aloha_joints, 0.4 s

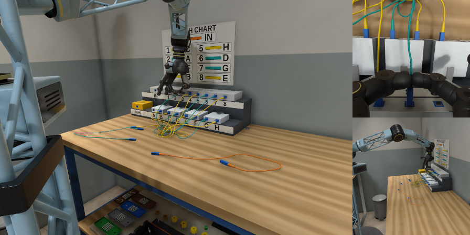R joints 60 69 50 63 -44 72 -54, 734 -499 149, -4 11 -99, 78 63 4, 0, tips 0 -12 158, 30 95 176, 0 10 160, -30 95 176. Torso joints 596. Base. Camera -366 -271 347, 94 -19 -28, -21 -98 -4
[1.051, 1.207, 0.872, 1.091, -0.773, 1.259, -0.951, 0.00, 0.000, -0.012, 0.158, 0.030, 0.095, 0.176, 0.000, 0.010, 0.160, -0.030, 0.095, 0.176, 0.596, 0.000, 0.000, 0.000]

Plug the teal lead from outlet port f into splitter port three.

[1.031, 1.227, 0.867, 1.030, -0.771, 1.282, -0.974, 0.00, 0.000, 0.005, 0.146, 0.030, 0.095, 0.176, 0.000, -0.018, 0.140, -0.030, 0.095, 0.176, 0.596, 0.000, 0.000, 0.000]
